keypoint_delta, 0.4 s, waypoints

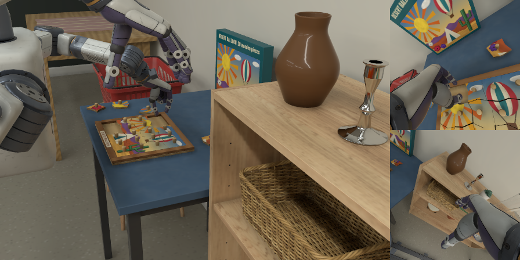R -79 205 652, 0 100 0, 93 0 37, 96, tips 15 -12 123, 21 106 124, 4 106 125, -13 107 122, -28 104 102. L -116 548 1360, 0 100 0, -77 0 -64, 14, tips 15 -26 124, 15 -68 126, 6 -44 74, -10 -40 65, -22 -39 58. Camera 624, 0 42 91, 100 0 0

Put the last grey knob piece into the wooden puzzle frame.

R500500500501500500501500500t500500500i500500500r500500500 L439519661510500487491499513t500500500i499500500m500500500r500500501l501500501
